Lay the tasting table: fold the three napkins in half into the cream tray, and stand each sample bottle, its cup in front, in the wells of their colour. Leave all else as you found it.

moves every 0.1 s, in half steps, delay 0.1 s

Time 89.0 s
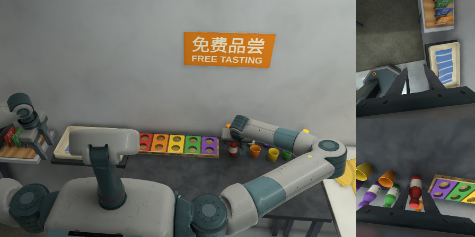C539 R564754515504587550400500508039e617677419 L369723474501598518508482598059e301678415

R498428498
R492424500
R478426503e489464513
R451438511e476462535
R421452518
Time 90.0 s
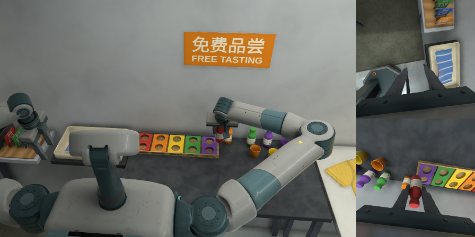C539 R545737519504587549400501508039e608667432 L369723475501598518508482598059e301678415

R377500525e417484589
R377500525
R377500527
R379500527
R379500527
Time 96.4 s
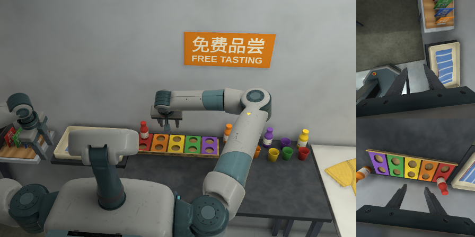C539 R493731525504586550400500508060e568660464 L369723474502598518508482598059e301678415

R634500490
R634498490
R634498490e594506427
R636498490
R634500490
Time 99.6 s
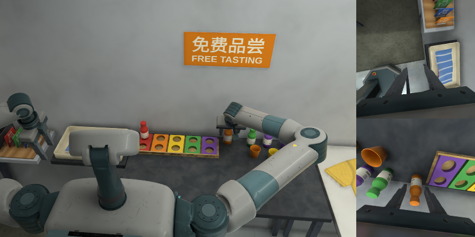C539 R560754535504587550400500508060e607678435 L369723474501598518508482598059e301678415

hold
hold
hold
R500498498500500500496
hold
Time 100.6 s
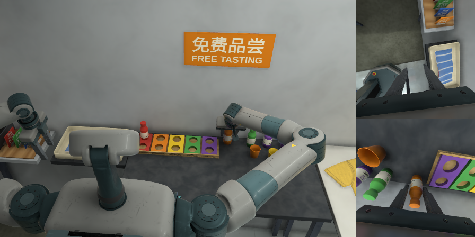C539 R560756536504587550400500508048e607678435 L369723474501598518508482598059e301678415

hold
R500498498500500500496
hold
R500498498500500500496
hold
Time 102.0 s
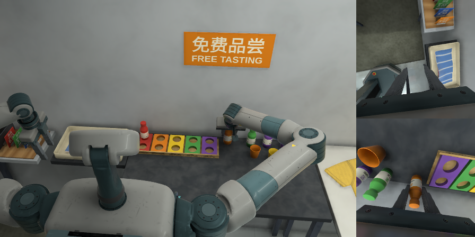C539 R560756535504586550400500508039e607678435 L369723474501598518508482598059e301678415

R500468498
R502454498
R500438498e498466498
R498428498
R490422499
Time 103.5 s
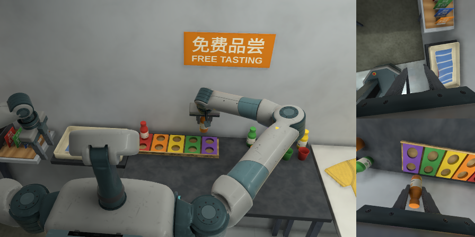C539 R528737537504586550400500508039e592666449 L369723474501598518508482598059e301678415

R372502503
R374502503
R374502501
R374500501
R374502501
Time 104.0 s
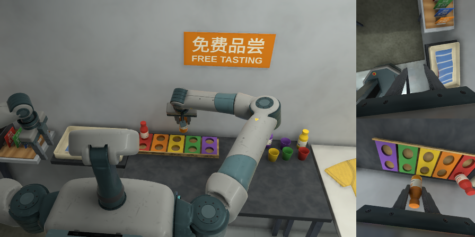C539 R504738537504587550400500508039e576666461 L369723474501598518508482598059e301678415

R376508501
R382516501
R408528501e416514535
R436538500
R464542498
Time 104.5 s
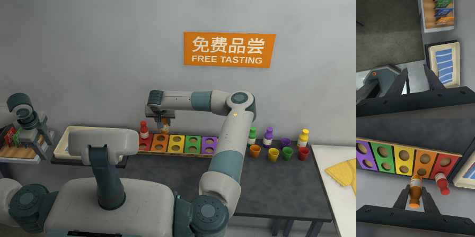C539 R481742538505587550400501508039e555667471 L369723475501598518508482598059e301678415

R482540499
R494532498
R498524498
hold
hold
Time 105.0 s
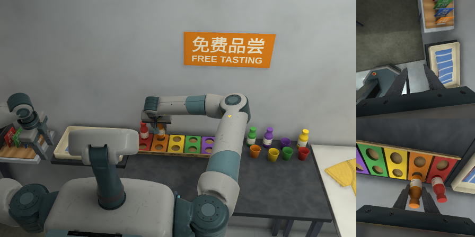C539 R478748538504586550400500508039e552671472 L369723474501598518508482598059e301678415

R502500498
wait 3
R502498496
R502500496
R502506496
R502510496
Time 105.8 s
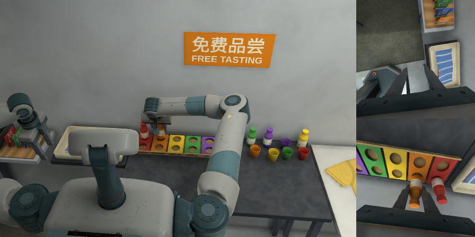C539 R478749538504586550400500508039e552671472 L369723474501598518508482598059e301678415

R502514496
R500516498
R500516498
R500516498
R502514498
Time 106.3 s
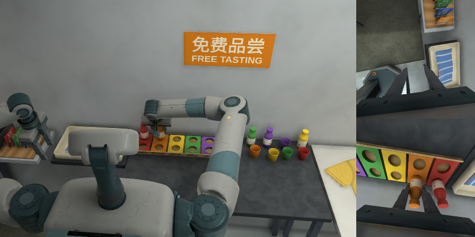C539 R478752538504586550400500508039e552673473 L369723474501598518508482598059e301678415

R502512498
hold
hold
hold
hold
R502498498500500500521
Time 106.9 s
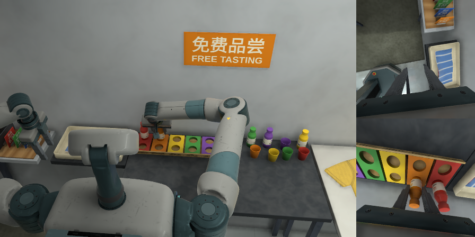C539 R478754538504586550400500508039e552675473 L369723474501598518508482598059e301678415

hold
hold
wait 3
R502492492
R501482488
R501464478
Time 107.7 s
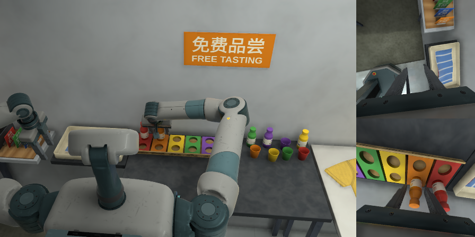C539 R478754538504586550400500508060e552675473 L369723474501598518508482598059e301678415

R498448470
R498436464
R498432460
R500430458
R502430458
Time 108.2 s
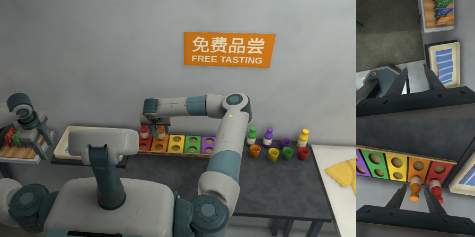C539 R478745533504586550400500508060e553669471 L369723474502598518508482598059e301678415

R508430458
R518434459
R548442461500502500500
R580454465498506500500
R609468474500508500500
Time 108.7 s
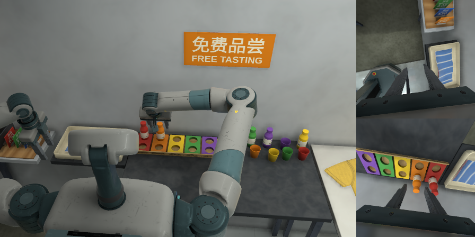C539 R480733525504586550400500508060e558661468 L369723474502598518508482598059e301678415

R625484479498510500500
R633492482500508500500e601498444
R635496484500508500500
R635496486500508500500
R635498486500508500500
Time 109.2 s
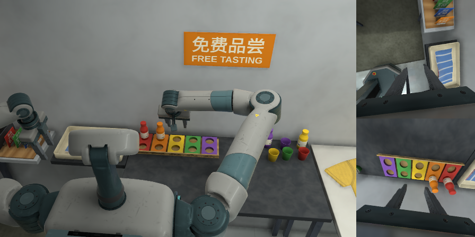C539 R504729522507586550401500514060e581659456 L369723474502598518508482598059e301678415

R637500486498510500500
R637500486
R637498486500510500500
R635498486500508500500e578510422
R637498486500510498500
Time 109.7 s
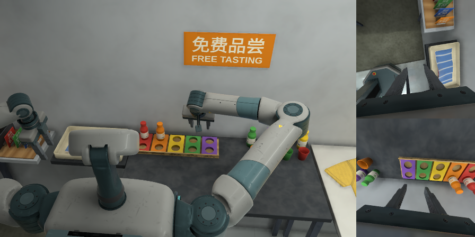C539 R527729520509587549402500518060e595662445 L369723474502598518508482598059e301678415

R635498486500508498500
R635498486500510500500
R635498486500508500500
R637498486500510500500
R635498484500508500500
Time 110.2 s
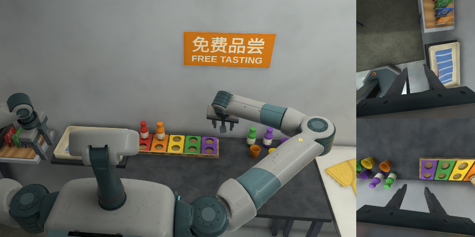C539 R553729518512587549403500524060e609664429 L369723474502598518508482598059e301678415

R635498484500508500500e546516421
R635498486500508500500
R635496486500510498500
R635496486500510498500
R635498486500510498500
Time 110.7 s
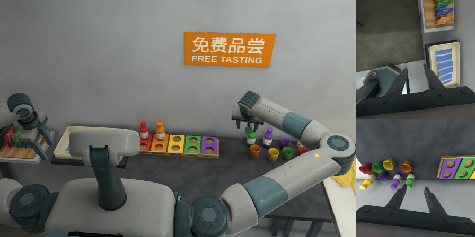C539 R579729516514587548404500529060e618668414 L369723474501598518508482598059e301678415

R635498486502508500500
R635498486502508500500
R637498484502508500500
R635496486500510498500e514510459
R635496486500510498500e510504467
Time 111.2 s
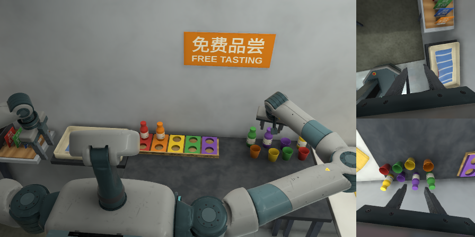C539 R607729514517587547406499535060e624673400 L370723474501598518508482598059e301678415

R633496486500510498500
R633500486500508500500
R626510493500508500500
R614522500502508500500
R589536509
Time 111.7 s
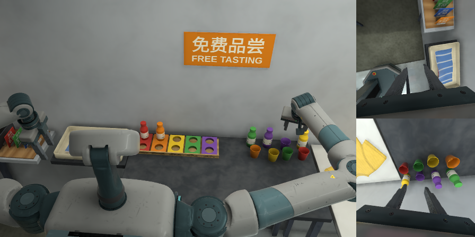C539 R630729512519587546408500539060e625674396 L370723474501598518508482598059e301678415

R565544518502504498500
R541550524
R526554527
R518556529
R514558529
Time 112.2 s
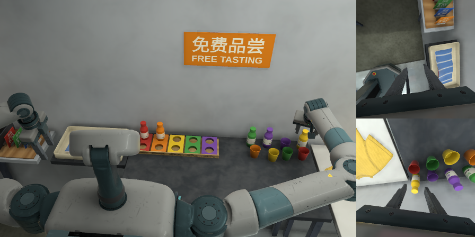C539 R643739516520587546409500542060e624677401 L370723474501598518508482598059e301678415

R516558529
R514556529
R511544523
R507532518
hold
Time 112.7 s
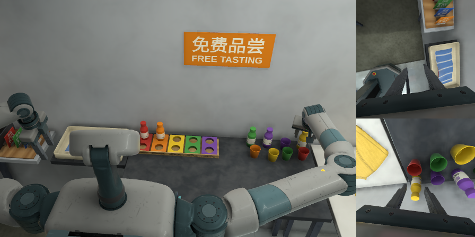C539 R646749521521587546409500542060e623679406 L370723474501598518508482598059e301678415

R500508504
hold
hold
R500498498
hold
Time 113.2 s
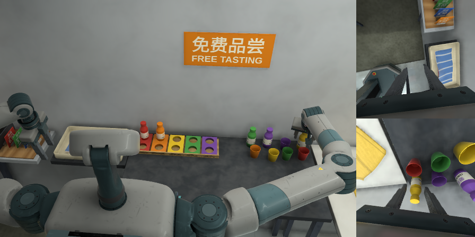C539 R646751523521586546409500542060e622680408 L370723474501598518508482598059e301678415

hold
hold
R498496498e497490510
Re498494508
hold
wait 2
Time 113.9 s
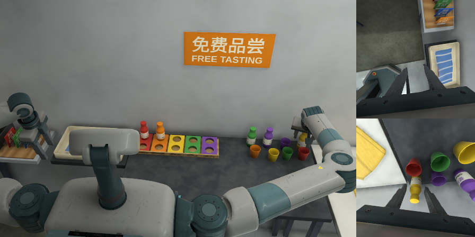C539 R646751523521586546409500542060e622679408 L370723474501598518508482598059e301677415

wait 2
R498500500
R500502502
R500508504
R502512506
R502514508
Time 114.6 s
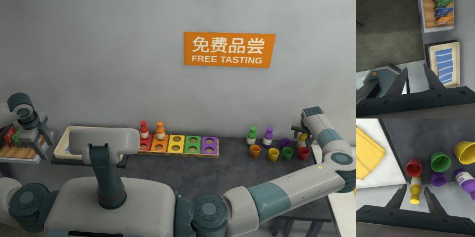C539 R646752523521586546409500542060e622680409 L370723474501598518508482598059e301677415

R502514508
R502512508
R502510504
R502506502
hold
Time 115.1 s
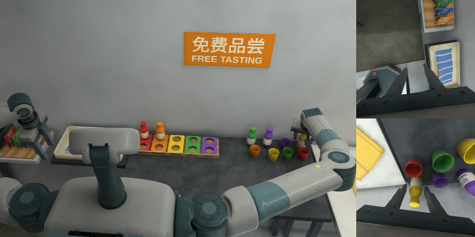C539 R647755525521586546409500542060e621681411 L370723474501598518508482598059e301677415

hold
R500498498500500500496
hold
R500498498500500500496
hold
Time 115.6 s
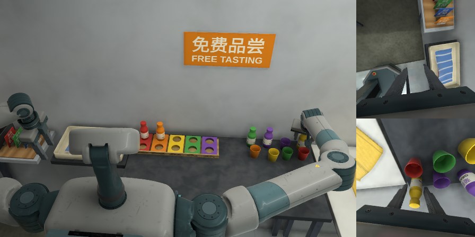C539 R647756525521587546409500542052e621681411 L370723474501598518508482598059e301677415

R498498498500500500496
hold
R498496498500500500496
hold
R500496500500500500496
